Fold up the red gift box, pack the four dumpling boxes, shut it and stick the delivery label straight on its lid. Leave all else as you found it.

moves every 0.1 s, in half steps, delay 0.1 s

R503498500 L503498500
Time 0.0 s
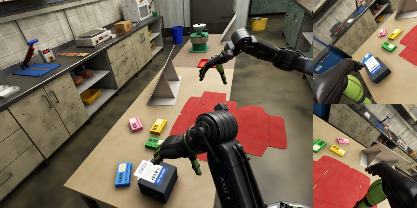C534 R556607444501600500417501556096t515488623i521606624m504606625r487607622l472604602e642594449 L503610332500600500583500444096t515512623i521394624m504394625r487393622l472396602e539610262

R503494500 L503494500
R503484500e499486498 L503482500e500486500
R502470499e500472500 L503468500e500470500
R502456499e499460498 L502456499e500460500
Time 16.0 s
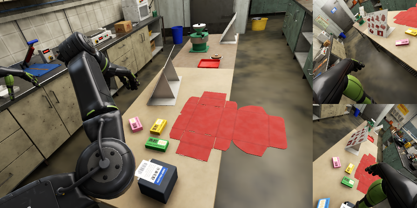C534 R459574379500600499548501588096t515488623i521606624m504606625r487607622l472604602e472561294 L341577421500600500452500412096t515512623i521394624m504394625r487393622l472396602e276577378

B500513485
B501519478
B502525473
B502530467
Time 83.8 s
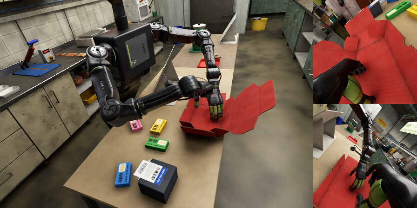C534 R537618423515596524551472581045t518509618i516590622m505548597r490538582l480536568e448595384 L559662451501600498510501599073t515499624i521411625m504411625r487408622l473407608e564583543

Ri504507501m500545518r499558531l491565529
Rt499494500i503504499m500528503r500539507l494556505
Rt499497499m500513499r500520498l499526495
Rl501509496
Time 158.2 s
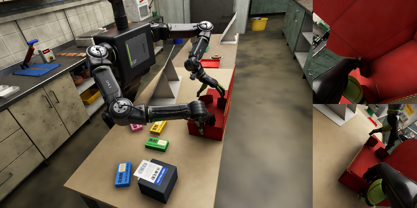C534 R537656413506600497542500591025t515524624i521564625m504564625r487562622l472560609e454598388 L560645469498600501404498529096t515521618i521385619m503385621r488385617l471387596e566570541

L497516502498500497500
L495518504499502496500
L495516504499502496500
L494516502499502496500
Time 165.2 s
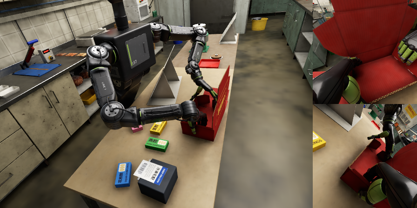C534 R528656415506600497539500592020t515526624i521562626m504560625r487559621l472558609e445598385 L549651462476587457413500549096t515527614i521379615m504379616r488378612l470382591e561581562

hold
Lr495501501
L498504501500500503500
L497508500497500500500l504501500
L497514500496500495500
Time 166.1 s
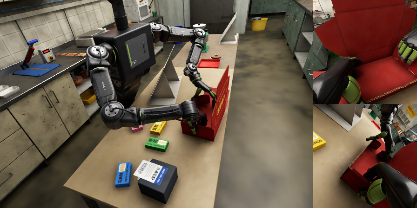C534 R528656415507600497539500592020t515526624i521562626m504560625r487559621l472558609e446598385 L549652462481587454413506548096t517527614i521379615m504379616r488377612l470381590e560585562

Lr495503502l505504504
Lt496500500l505503502
Rt501503499 Li500506504m500506504r497507505l503506506
L504510499t497495502m500504502r499507505l502507506
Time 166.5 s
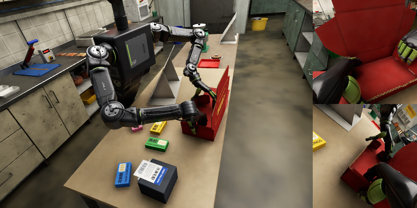C534 R528656415507600497539500592020t515526624i521562626m504560625r487559621l472558609e446598385 L549653462482587454413508548096t518528614i521379615m504379616r488378612l471381590e560585563

L504508499t497493503i500503501m500501500l501506505
L506508498
L504506499r498502501
L504504502
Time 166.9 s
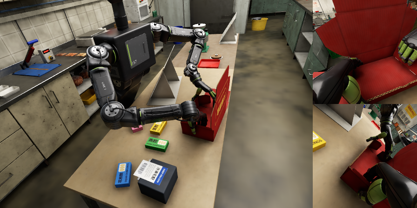C534 R528656415506600497539500592020t516526624i521561626m504560625r487559621l472558609e446598385 L550653462482587454413508548096t517525615i521384617m504381617r490383616l470385594e560585563

L506504501t498497502
L507502500
L508502501
L507502502
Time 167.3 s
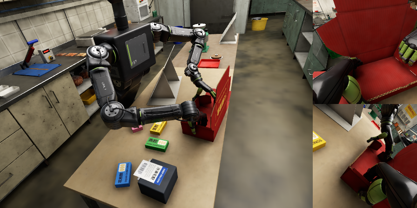C534 R528656415507600497539500592020t516526624i521561626m504560625r487559621l472558609e446598385 L550652461481587453413507549096t516523616i521383617m504381617r490384616l470385594e560584563

L506500501
hold
L504502502
hold
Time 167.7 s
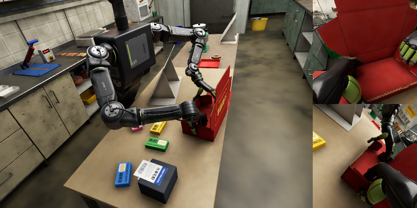C534 R528656415507600497539500592020t516526624i521562626m504560625r487559621l472558609e446598385 L551652461481586453413507549096t516523616i521383617m504381617r490384616l470386595e560584563

hold
L502500503501498502500
L504500505502498503500
L504500505502498506500
L504500505502498506500t500496502i500502501m500502501r497502502l502504503
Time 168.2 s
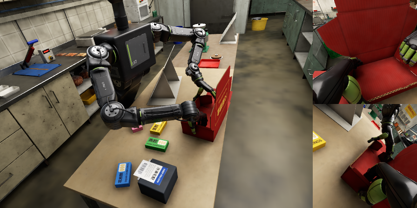C534 R528656415506600497539500592019t516526624i521562626m504560625r487559621l472558609e445598385 L552652461481587454413507549096t516523616i521383617m504381617r490384616l470386595e560583563

hold
L502502503502498503500
Lt500496502i500501501m500501501r497502501
Lm500501501
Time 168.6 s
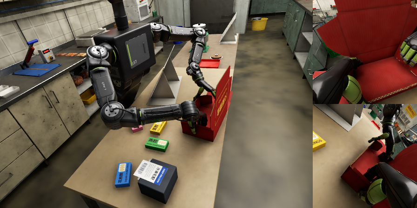C534 R528656415506600497539500592019t516526624i521562626m504560625r487559621l472558609e445598385 L552652462479587455413505549096t516522617i521385617m504382617r491385617l470387596e560582563

Li500501501l501503502
Lt500496501i500502501m500502501r496502501l501504503
Rt499507499i499496499 Lt500496501i500502501
R497498500t500518495i499491497m500497498r500498499 Lt500496502
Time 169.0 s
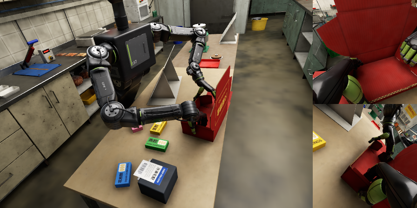C534 R528656415506600497539500592019t516526624i521562626m504560625r487559621l472558609e445598385 L552652462479587455413504550096t515520618i521387619m504384619r491387618l470388597e560582563

R496498498t502529490i499484494m500493497r501497499 Li500501501m500501501r496502501
R498498497t503533486i499481492m500492496r501496499
Rt503531487i499480492m501490496l500498500 Lm500501501
R500496503t503528488i500479492m501490496l500497500
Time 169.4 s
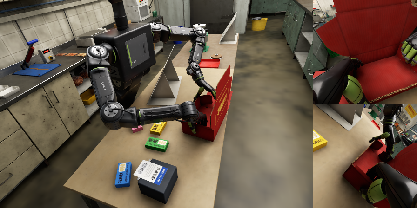C534 R528656414506600497539500592010t515534622i520560625m504558624r488556620l472558609e445598384 L552652462479587455413504549096t514519619i521388620m504385619r491387618l470389597e560582563

Rt504526489r500498499 Lr497502501l502504503
hold
R498498504
Lt501497501
Ll502503502
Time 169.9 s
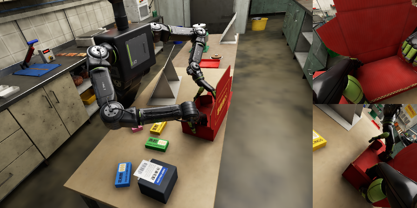C534 R528656414507600497539500592006t517535623i525558625m505555624r488554620l472555609e445598384 L552652462479587455413504549096t514519619i521388620m504385620r491389619l470389598e560582563

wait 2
R497498502t500514495i496489496m500496498
R498498501t499500500i500499500m500499500
Rt500498500i501502500m500502500r500502500l500502500
hold
Rr500502500l500502500
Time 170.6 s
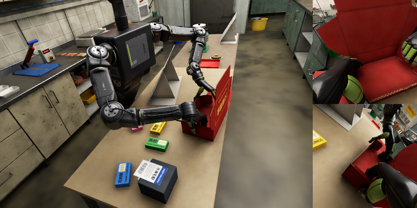C534 R528656414507600497539500592011t517532623i525560626m505557625r488554620l472555609e445598384 L552652462479587455413504550096t515517619i521388620m504385620r491389619l470389598e560582563

hold
hold
R500498497490502487500i499498499
R502498496482502476500t500502499i499497499
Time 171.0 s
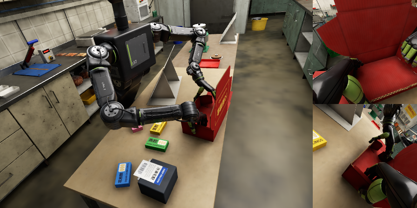C534 R528656414506600497539500592014t517531623i526562626m505559624r488556620l472557609e445598384 L552652462479587455413504549096t515517619i521388620m504385620r491389619l470389598e560582563

R500496497478504471500m500498499 Lt500497501i500502501m500502501r497502502l502505503
R502496496478504471500t498499501i497497499m499501500r499502502l500504500
R505498496480504470500t498503500i495496499m499500500r499499502l501500500 Lt499497501
R505498496480504470500t499507499i495494498m500499500 Li500501501l502504503
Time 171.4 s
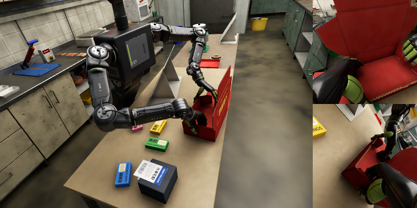C534 R530656413525595482542506591014t517531623i525561626m505559624r488557620l472558609e438599382 L552652462479587455413504549096t517516620i521389621m504387621r491390620l470390598e560582563

R503498498478504471500t501510497l500498500 Lr497502501
R503498498478504471500t501508498 Lt498498501i500501501m500501501
R506500498478504471500t501506499i500496499m500498499r500498500l500499500 Li500502501
R506500498477504470500t500505499 Lt498498501m500502501r497502501l502505503
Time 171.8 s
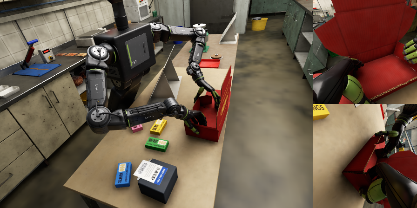C534 R531655411544584467546510588011t516533623i521560625m505559625r487556622l472557609e431601382 L552652462479587455413504549096t517514621i521390622m504387621r491391621l470391599e560582563

R505500496477504470500t500504499 Lt499497501i500502501m500502501r497503501
R505498496479502473500t500503500i500498500m499500500
R503498498487502483500t500501500 Ll503504503
Rt500501500i500499500 Lt498500500
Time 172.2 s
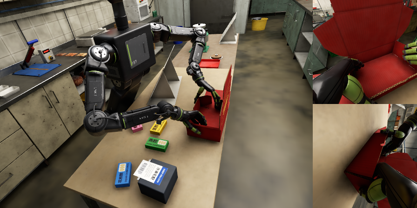C534 R533655410559566454551514585011t516533624i521560625m504558624r487556622l473556609e425607386 L552652462479587455413504549096t517512622i520392623m504390622r490392621l469392600e560582563

Rt500499500m500501501 Lt498502499i501499499
Rr500499499 Lt498503499
Rt499499500 Li500498499m500499500
Lt498502500
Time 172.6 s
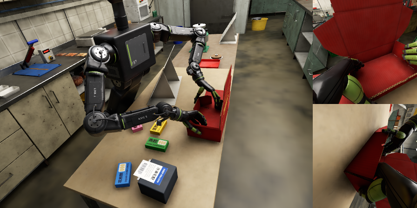C534 R534655410561564453552514584014t516531624i521561626m503559625r487555622l473556609e424608386 L552652462479587455413504549096t517513621i521393622m504390623r490393621l469393601e560582563

R499502498t500505499i500496499m500498499 Lt499501500i500499500
R499508498t501511497i500493498m501497499
R499514498t502517495i499490497m501495498r501499500 Lt499500500
R498518501t501515495
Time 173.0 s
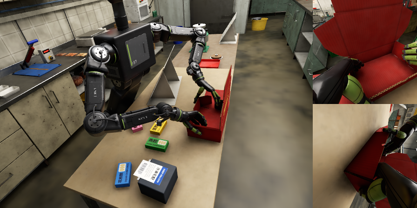C534 R534656410561564452552514584012t515533624i522560626m504559625r487555622l473556609e424608387 L552652462479587455413504549096t516516621i521391622m504389623r491394622l469394601e560582563

R500524503t502515495r501498499
R498530504t503516494i500492497r500497499
R497536502t503517494i499491497m500497499
R497542502t503516494 Lr497501500
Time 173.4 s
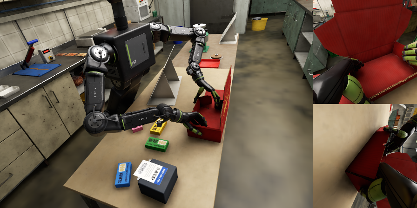C534 R534657409561564453552513584007t514535623i521557625m504557624r488555621l473556609e424609387 L552652462479587455413504549096t516517621i521391622m504389623r491394622l469394601e560582563

R497544502i499493497m500498499
R497546502t504515495m500499499 Lt500500499i500498499r497493497l503496497
R497548502t504514496i500495498
R497548502 Lm500499500
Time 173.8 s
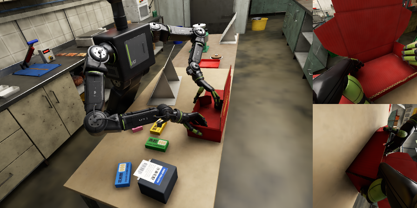C534 R534657409560565454551512585006t512535623i520555624m504556624r487554621l473556609e425608386 L552652462479587455413504549096t515517621i521390622m504389623r491394621l469393601e560582563

R497548502 L504502499500498503500t500501500r497496498
Ll503498499
Lr496497498l504498498
Lr495496498l504498498
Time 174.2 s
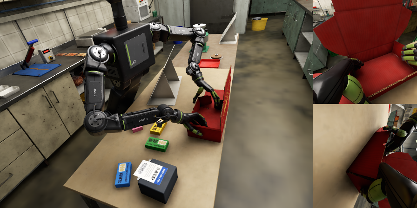C534 R534658409560566455551512585006t512534623i520555624m504556623r487554621l473556609e426607386 L551652462478587455413503549096t515518620i521389621m504388623r491389619l469390598e560583563

R504502499500500500500 L504502499l505501500
L504502499500500500500r494496499
Rt504516495i500492497m500497499l500498500 L503500500l506503501
Ri500491497m500496499r501497499 Lr494498500
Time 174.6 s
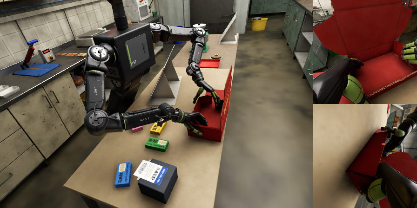C534 R535658409558569457550511586006t513535623i520556624m504556624r487555622l473556609e427606385 L552652462479587455413503548096t515518620i521389621m504388623r490387617l470388596e560583563

Lr493499500l506502501
Rt503514495 Lr493500500
Rt502512497i500493498 Lr493501500l507502501
R494520502495502496500t502510497i500494498m500497499 Lr493501501l508503502
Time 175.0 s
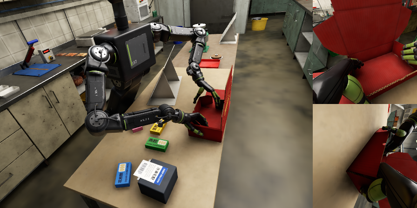C534 R535658409559567456551511586005t513536623i521555624m504556624r488555622l473554609e426607385 L552652462479587455413504549096t515518620i521389621m504388623r489385618l469387596e560583563

R488542504490504493500t502509497i500495498
R485548504489504496500t503509498i499496499m500499500r500498499 Lr492501501l509505503
R487550503t503508498 Lr492502501l510506503
Rt504509498 Lr492503501l510506503
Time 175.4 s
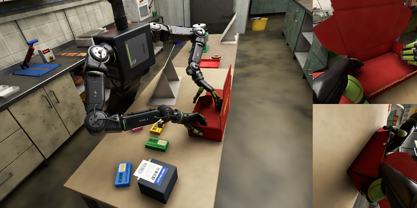C534 R535658409561565455552511585005t512535623i521556624m504556624r488555622l473554609e425608386 L552652462479587455413504549096t515518620i521389621m504388623r489385618l469388597e560582563

Rt504508498r500498499 Ll511506503
Rt503507499i500496499 Ll511506503
R485542504t503506499 Lr491502500
R486534505r500499500 Ll511505502
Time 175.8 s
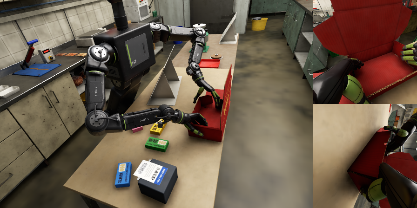C534 R535658409560566455551512585006t513536623i520556625m504556624r487555622l473554609e426607386 L552652462479587456413504549096t515518620i521389621m504388623r489387619l470389597e560582562

R486524505t503505499m500499500
R486516505t502504499i500496499 Lr490500500
R491516502488502491500t502503499i500497499 Lr490499500l512506502
R494524502 Lr490498500l512507503
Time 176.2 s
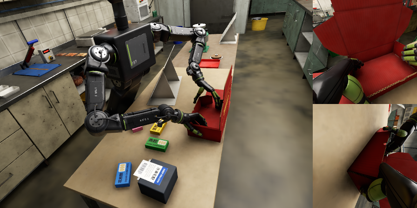C534 R534658410559567455552512585006t514535624i521557626m504557625r487556622l473554609e425608386 L552652462479587456413504549096t515518620i521389621m504388623r489390619l470389598e560583562

R493532500 Ll513507503
R493540500 Lr489498499
R493544500t501505499r501498499 Lr489499499
R491544502t501506498i500496498m500498499
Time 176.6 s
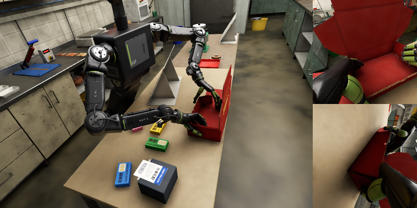C534 R534658410560566454552512585007t514535623i521557625m504557625r487556622l473554609e425608387 L552652462480587456413504549096t515518620i521389621m504388623r489388619l470389598e560582562

Ll514507502
Rt501506498i500495498 Lr488498499
Rt501508498i500494498m500497499
Rt502512497i500492498m500496499 Ll514508503
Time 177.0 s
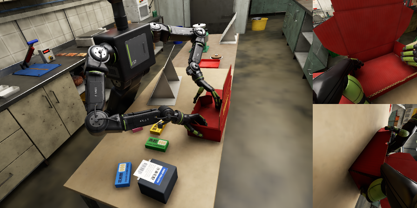C534 R535659409560566455551512585006t515536623i521557625m504557625r488556622l473554609e426608386 L552652462480587456413504549096t515518620i521389621m504388623r489388619l470389597e560583562

Rt502512496 Ll515508503
Lr487498498l515509503
Rt501509497i499493497m500497499 Ll516508503
Rt501507498i499494498 Ll517509503
Rt501506498i499495498m500498499r500499499
R489542506 Lr486497498
R489548506t501505498
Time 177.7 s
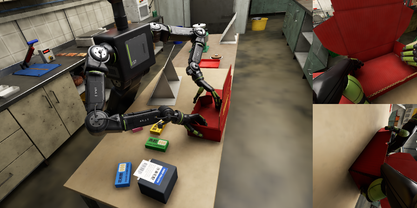C534 R535659409560566455551512585005t515537623i521557625m504557625r488556621l473554609e426607386 L552652462480587456413504549096t515518620i521389621m504388623r489389619l470389598e560583562

R489550506t501507498i500494498r500499500 Lr486496498l516509503
R488544507t501509497i500492497m501496499 Lr485496498
Rt502512497 Ll515508503
Lr485496498
Rr500498499
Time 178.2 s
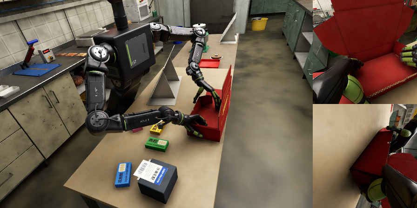C534 R535660409560566454551513585005t515537623i521557625m504557625r488556621l473554609e426608386 L552652462480587456413504549096t515518620i521389621m504388623r488388619l470389598e560583562

Rt501510497 Lr485497498
Rt501508497i500493498 Ll515508503
Rm500497499r500499500
Rt501507498 Ll514508503
R488544507i499494498 Lr484498498
R488548507t501507498
R488550507 Ll515509503
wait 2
Ll515510504
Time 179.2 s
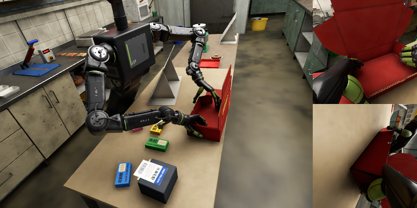C534 R535660409560565454550514585005t515537623i520558625m504557625r487556622l473554609e427607386 L552652462480587456413504549096t515518620i521389621m504388623r487387619l469389597e560582562

hold
Lr485497497l515511505
hold
Ll516512505
hold
R488544507
R488536507
R488528507
R488518507 Lr485495497l516512505
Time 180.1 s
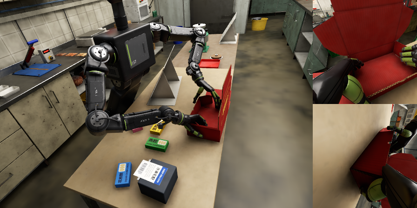C534 R535660409560566454550514585005t515537623i520558625m504557625r487556622l473554609e426607386 L552652462480587456413504549096t515518620i521389621m504388623r488389619l469389598e560583562

R488520507
R492526503 Ll515512505
R494534502
R494540502 Lr485494497
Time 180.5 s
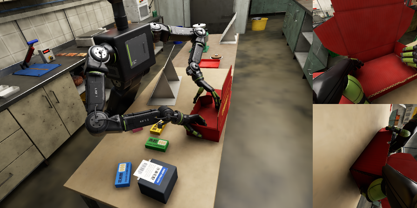C534 R534660410559566454552512585006t515536623i520557625m504557625r487556622l473554609e425609387 L552652462480587456413504549096t515518620i521389621m504388623r487389619l469389598e560583562

R493544500 Ll515511505
R493548500
hold
hold
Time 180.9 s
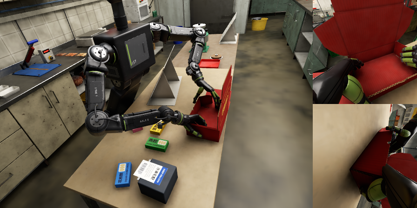C534 R534661410559566454551513585005t515536623i520557625m504557625r487556621l473554609e426608387 L552652462479587456413504549096t515518620i521389621m504388623r487387619l469390598e560582562

Ll515510504
Ll514509503
Ll514508503
Lr485495496l514508503
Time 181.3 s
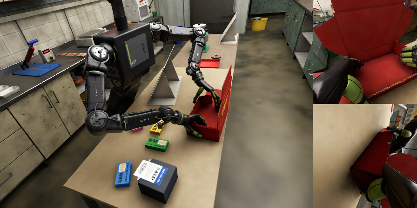C534 R534661410559566454551514585005t515536623i520557625m504557625r487556621l473554609e426608386 L552652462479587456413504549096t515518620i521389621m504388623r487388619l469390598e560582562

Ll514509504
hold
Ll514510504
R491542502 Lr486495497
R491534502
R491526502 Ll515510504
R492516503 Ll515511505
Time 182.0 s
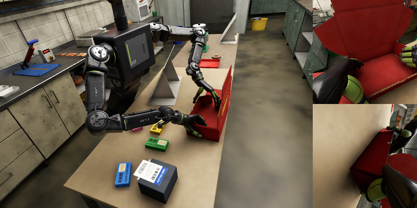C534 R534661410559566454551514585005t515536623i520557625m504557625r487556622l473554609e426608386 L552652462479587456413504549096t515518620i521389621m504388623r487387619l469389598e560583562

R494518502
R494526502
R493534500 Ll515511505
R493540500 Lr487494496
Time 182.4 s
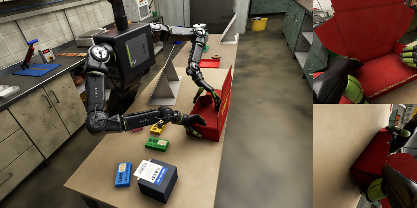C534 R534660410559566454552512585006t515536623i520557625m504557625r487556622l473554609e425609387 L552652462480587456413504549096t515518620i521389621m504388623r487388619l469390598e560583562

R494544499 Ll515510504
R494546499 Ll515509504
R494548499
hold
